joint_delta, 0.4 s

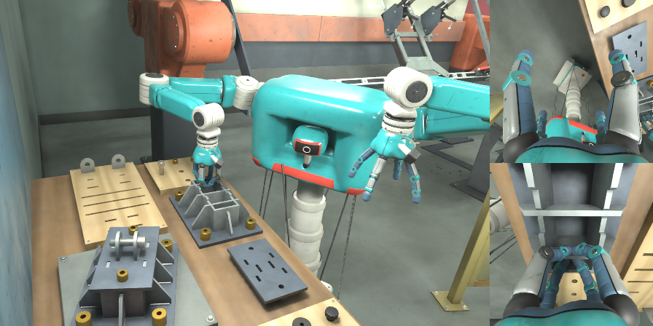R joints 79 63 -69 126 -87 88 -24, 367 -209 57, -1 0 -100, 22 -98 0, 5, tips 0 -9 123, 9 0 122, 0 10 123, -9 0 123. L joints 110 76 -80 105 -63 98 40, 419 288 242, 0 0 -100, 98 -22 0, 126, tips 0 73 123, 73 0 123, 0 -73 123, -73 0 123. Torso joints 401. Base. Camera 1209 378 616, -79 -43 -43, -51 86 7

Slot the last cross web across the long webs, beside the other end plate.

R499500500500500500499506t500496501i504500500m500503500r497500500 B500500500
